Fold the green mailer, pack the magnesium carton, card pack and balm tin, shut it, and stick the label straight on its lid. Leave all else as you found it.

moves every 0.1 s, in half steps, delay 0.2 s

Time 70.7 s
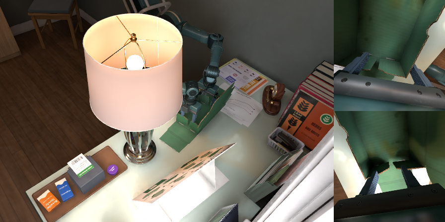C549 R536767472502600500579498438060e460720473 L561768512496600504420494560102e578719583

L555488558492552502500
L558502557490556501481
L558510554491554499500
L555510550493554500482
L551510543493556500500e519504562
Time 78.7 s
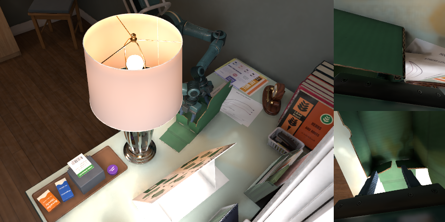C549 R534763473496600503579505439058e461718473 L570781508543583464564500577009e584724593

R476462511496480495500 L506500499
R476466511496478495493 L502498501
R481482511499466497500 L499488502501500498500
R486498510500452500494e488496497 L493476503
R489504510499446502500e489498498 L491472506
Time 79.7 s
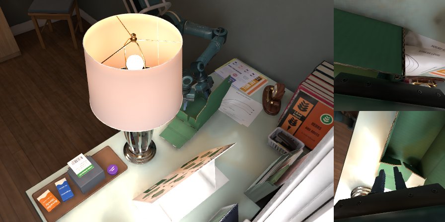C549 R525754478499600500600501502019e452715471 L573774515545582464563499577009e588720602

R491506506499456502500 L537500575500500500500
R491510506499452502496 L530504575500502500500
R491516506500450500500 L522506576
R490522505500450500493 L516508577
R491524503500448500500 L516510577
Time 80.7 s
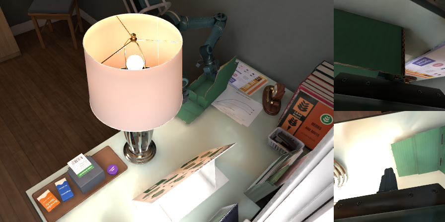C549 R521765481499600498565502576000e448721470 L587778553544582463564500576009e591722642

R503524499 L500518500
R502524501 L502522501
L502522501
R503504499
hold
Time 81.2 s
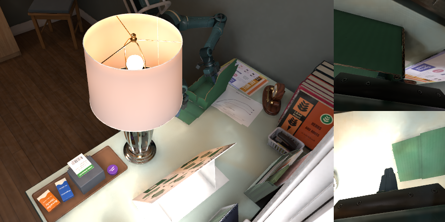C549 R522774482499600499565502576000e448724470 L586781553543583464564500576009e591723642

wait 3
R500500500
R499498502
R502498501
hold
hold
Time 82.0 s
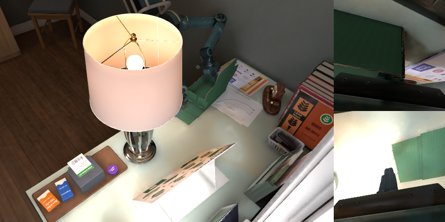C549 R522774482499600499565502576000e448724470 L586781553543583464564500576009e591723642

hold
hold
hold
hold
hold
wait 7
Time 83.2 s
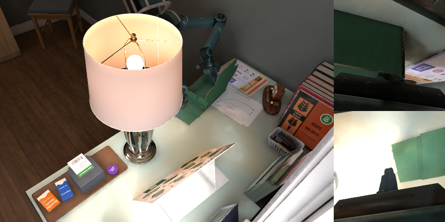C549 R522774482499600499565502576000e448724470 L587781553543583464564500577009e591723642

hold
hold
hold
hold
hold
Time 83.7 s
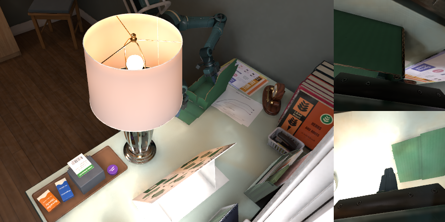C549 R522774482499600499565502576000e448724470 L587781553543583464564500577009e591723642

hold
hold
hold
R505534496500498500500
R509562494500496500500
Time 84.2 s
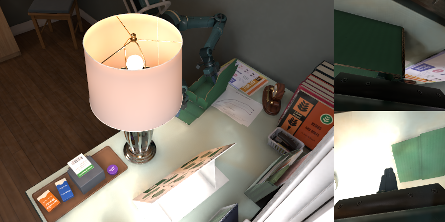C549 R522774482499600499565502576000e448724470 L587781553543583464564500577009e591723642

R507552497
R503524499
R503512499
R503510499
R505506503
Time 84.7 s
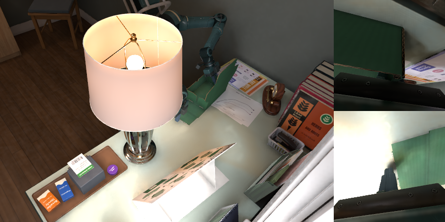C549 R523784481499600499564502577000e449729470 L587781553543583464564500577009e591723642

R508502510
R511500512
R511498512
R507492507
R507486507
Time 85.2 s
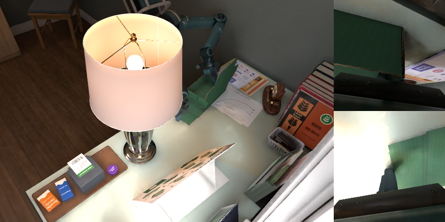C549 R524784483499600498564502577000e451729470 L587781553543583464564500577009e591723642

R509480508 L500522500
R511474509
R513470513
R515468517
R519466522
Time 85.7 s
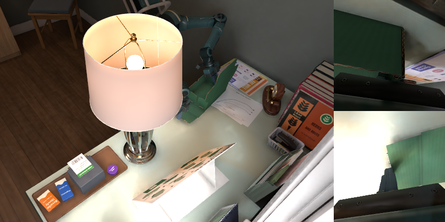C549 R525778484498600498564503577000e452726471 L587781553543583464564500577009e591723642

R522468524
R524474525
R521482523
hold
R503508502
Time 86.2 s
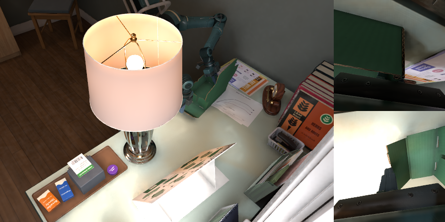C549 R529770489498600498564503577000e458722472 L587781553543583464564500577009e591723642

R494520491
R488528485
R488534485
R490530486
R488512485
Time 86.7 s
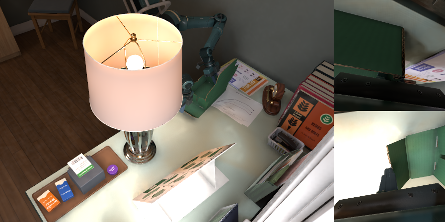C549 R527773486499600498564503577000e454724471 L587781553543583464564500577009e591723642

R487498480504500498500
R494506472518500488500
R502522471529500478500
R504520479521500483500
hold
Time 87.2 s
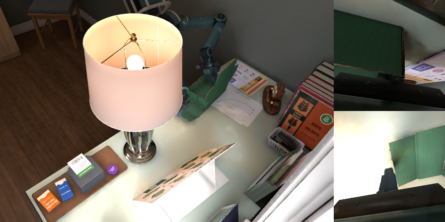C549 R525776481505600507563491577000e446728469 L587781553543583464565500576009e591723642

hold
hold
hold
hold
hold
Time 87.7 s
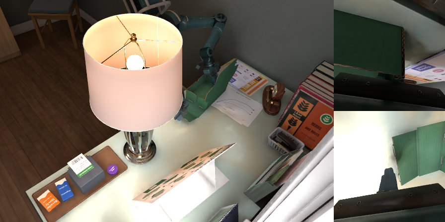C549 R525778479511599513562483576000e444729469 L587781553543583464565500576009e591723642

hold
hold
R501522498
R503538499
R507528507
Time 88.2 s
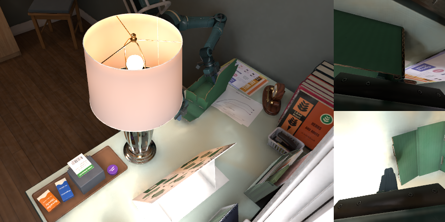C549 R525778479511599513562483576000e444730469 L587781553543582463565500576009e591723642

R513504513501500498510
R519482522507500493508
R526464529516500487515
R530454534520500484500
R534456539523500484532
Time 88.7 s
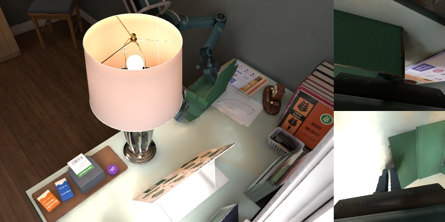C549 R528780482514597517562478575005e445731470 L587781553543583463565500576009e591723642

R533458538519500486500
R532458535515500488529
R538468541520500484500e509498501
R540484545526500479517e503516502
R540494545527500477500
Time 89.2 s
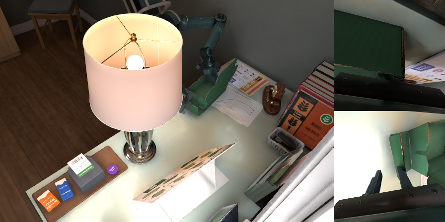C549 R537767494529589536556454568053e447731470 L587781553543583464564500577009e591723642

R540498548526500479496
R544500550521500483500
R544500550516500487493
R542498546
R536500540
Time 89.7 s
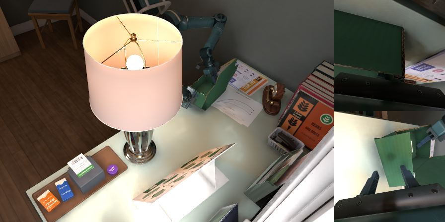C549 R548765507544572554545431556050e450739472 L587781553543583464564500577009e591723642

R531504532494500506500
R526508526488500511500
R518516519482500517500
R511522512477500521500
R508526510478500519500
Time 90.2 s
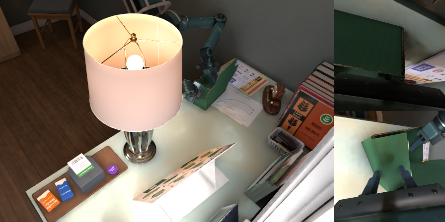C549 R555765515540577550549436560050e461736474 L587781553543583464564500577009e591723642

R506530509480500516497
R506534506485500512500
R504532505487500508490
R501532503482504502500
R499534502476508496490e497490498
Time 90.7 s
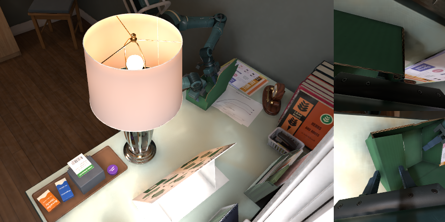C549 R556771516527591532557458570045e469730477 L587781553543582464564500577009e591723642

R494540498469508496490e497486498
R493546496465508499490e508486503
R490548493464508500490
R488550492462508504490
R488552490461506505500
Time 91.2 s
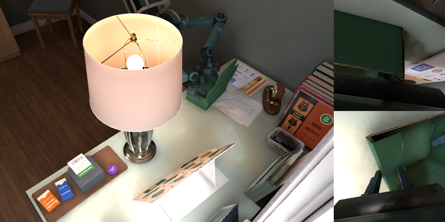C549 R556770515538592508560469574042e469724476 L587781553544582464564500577009e591723642

R484554487460504507500
R484558485460506507500
R480558482462506506490
R482562481471504512500
R482564481480502516500 L500520500499502497500
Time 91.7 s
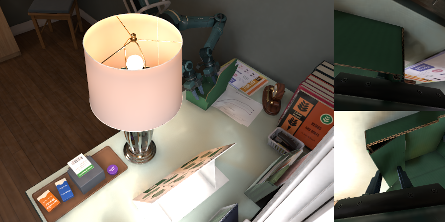C549 R555769515550583474562487577038e472719478 L587781553543583464564500577009e591723641

R482566481485502519500
R493550488490502512478
R499518494492502505500
R497524491
R499530497
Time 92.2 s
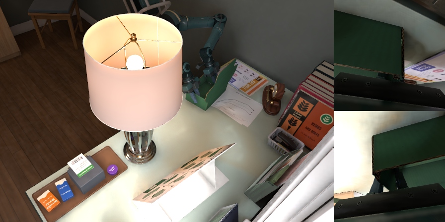C549 R553777513545582465563498577021e475721480 L586781553543583463564500576009e591723642

R500536500
R502538501
R501540503501500503497
R502538501
hold
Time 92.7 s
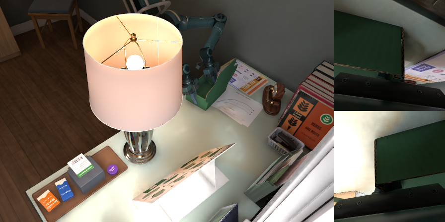C549 R553780512544582463564500577011e476722480 L586781553543583464564500577009e591723641

hold
hold
hold
hold
hold
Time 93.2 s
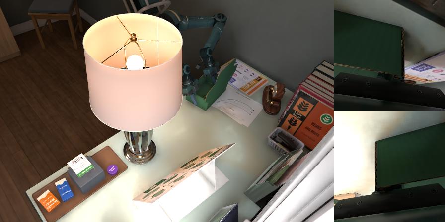C549 R552781512543583464564500577010e476722480 L586781553543583464564500577009e591723641

hold
R503514499 L503510499498500496508
R501500498498500496520 L503500499499500497521
R501496498 L504498498
L502498497
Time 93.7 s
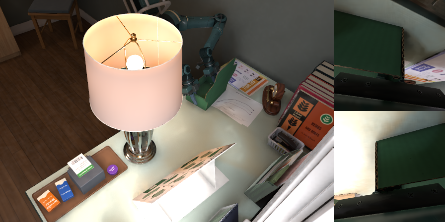C549 R553780512543583465564500577017e476722480 L587781553543583465564500577022e591723642

hold
R498498499 L500498500
R492478505 L492474505498500499500
R485452512 L486446510
R476434518 L480428516
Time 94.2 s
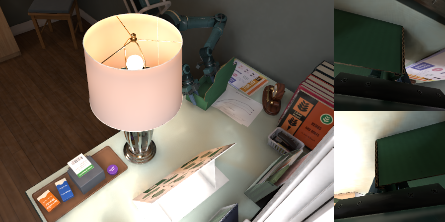C549 R552778513544582464564500577030e475721480 L586778553544582464564500577030e591722642

R469432523502500501507 L474422519502500501505
R452440519506498509500 L459430519507502507500
R435456512511498517519 L445444514515506514512
R417482499520498525500 L434470510524510523500
R406504487526496534516 L426494507531512530510
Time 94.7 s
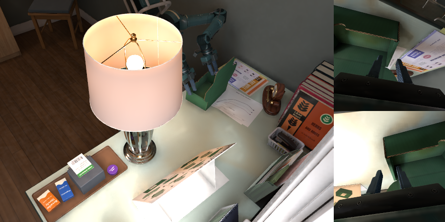C549 R540761517539586468563501578045e470711478 L577759558539586467566499576043e590714643

R399516482528496537500 L421510504533514534500e504482446
R397522483528496537517 L421518504533514534510e502486442
R397528483528496537500 L423524505530514534500
R406530484528496535500 L427528505527512532500
R442520491517498521500 L456518505517508521500
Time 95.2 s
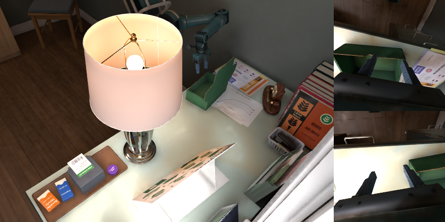C549 R513765513509599492560501580074e449715470 L556761560509599492575498566062e591710628

R481508497 L487506501
hold
hold
hold
hold
R500502500 L499502502
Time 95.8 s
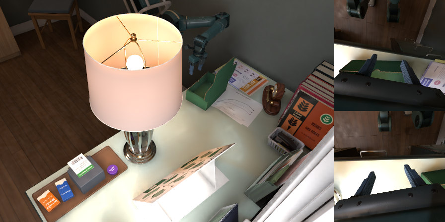C549 R505767512500600500559500581074e443717469 L550764561500600500578500563062e591711624

hold
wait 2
B500499500
B499498500
B499496500
B499494500
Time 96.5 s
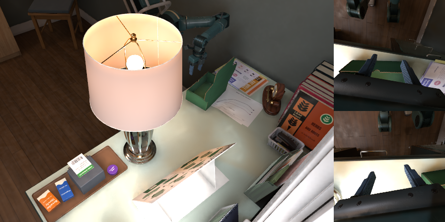C549 R505768512500600500559500581074e443717469 L550764561500600500577500563062e591711624

B500493500
B499491499
B499489499
B499487500
B498485500
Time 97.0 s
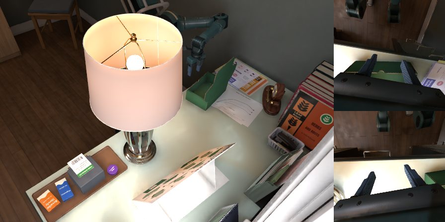C549 R501768509500600500559500581074e439717466 L546764558500600500578500563062e588711621

L500500500 B498483499
B498481499
B498480499
B498479499
B498477499
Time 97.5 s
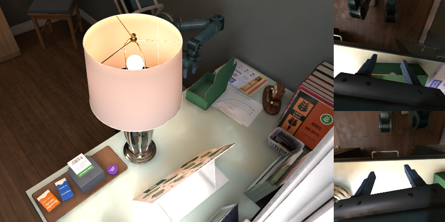C549 R493768502500600500559500581074e431717460 L538764550500600500578500563062e580711614

B497475499
B497474499
B497472499
B497471499
B497469499
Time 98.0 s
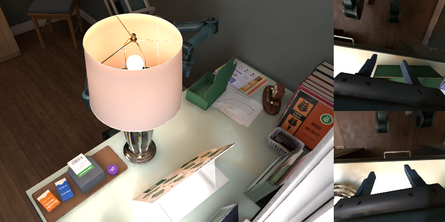C549 R482768493500600500559500580074e420717451 L528764542500600500578500563062e569711605

B497469499
B496467499
B496466499
B496465499
B497465498
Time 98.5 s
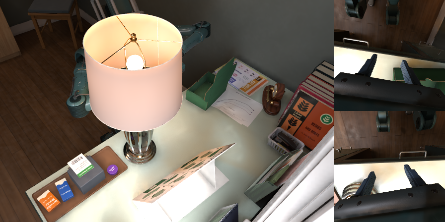C549 R468768482500600500560500580074e405717440 L513764530500600500578500562062e555711593

B496464498
B496463499
B496462499
B496462498
B496461498
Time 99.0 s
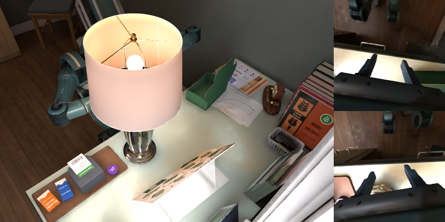C549 R450768467500600500560500580074e389717427 L496764515500600500579500562062e540711579

B496460499
B496460499
B496461498
B496461498
B495460499
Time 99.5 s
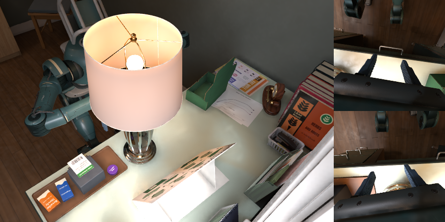C549 R434768454500600500561500579074e371717413 L480764502500600500579500561062e523711565

B495460499
B496460498
B496461498
B496461499
B496461499
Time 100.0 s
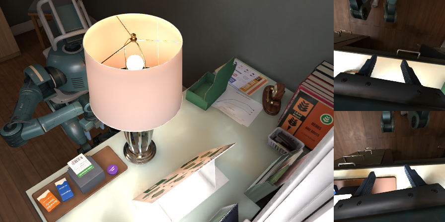C549 R414768439500600500561500579074e352717399 L460764486500600500579500561062e505711550

B496462498
B496463498
B496464499
B496464499
B496465499
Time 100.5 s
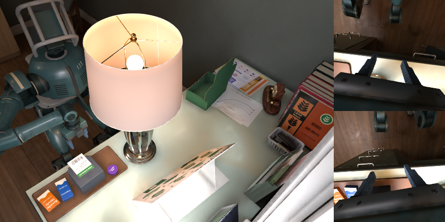C549 R399768427500600500562500579074e335717387 L445764474500600500580500560062e489711536

B497466499
B497467499
B497468498
B496470498
B497471499
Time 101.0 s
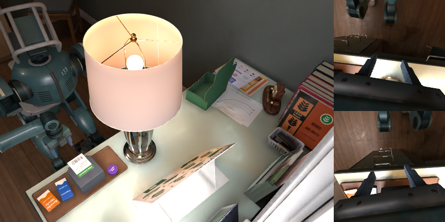C549 R383768415500600500562500578074e319717375 L430764462500600500580500560062e474711524

B497472499
B497473499
B497475499
B498477499
B498478499
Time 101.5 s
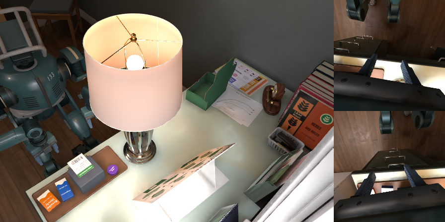C549 R371768406500600500562500578074e307717366 L417764452500600500580500560062e462711514

B498479500
B498481500
B498483499
B498484499
B498486499
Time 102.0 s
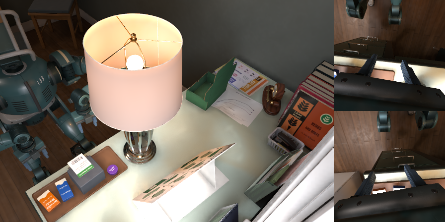C549 R362768399500600500563500578074e297717359 L409764445500600500580500559062e453711507

B499488500
B499490500
B499492500
B499494499
B500496500
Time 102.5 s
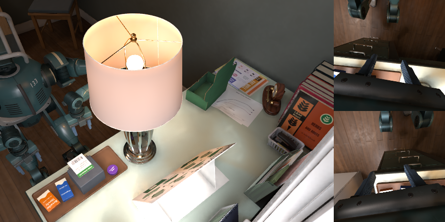C549 R356768395500600500563500578074e292717355 L403764442500600500580500559062e448711503

B500498500
hold
hold
hold
R526502467498500499500
R553502434498502496500
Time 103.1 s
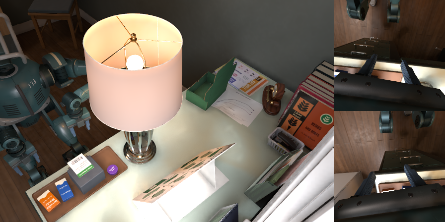C549 R355768394500600500563500578074e291717355 L402764441500600500581500559062e447711502

R559504424496502495500
R559504424495502497500
R558504426495502497500
R557506427496502495497
R554508432496502495497
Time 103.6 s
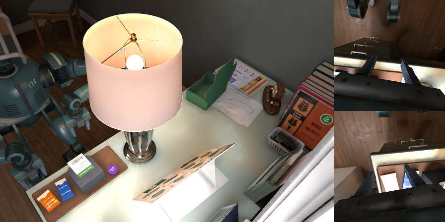C549 R371768375503600497564500577074e297719355 L402764441500600500581500559062e447711502

R545510441
R527506465497500498500
R508502488
hold
R500500500
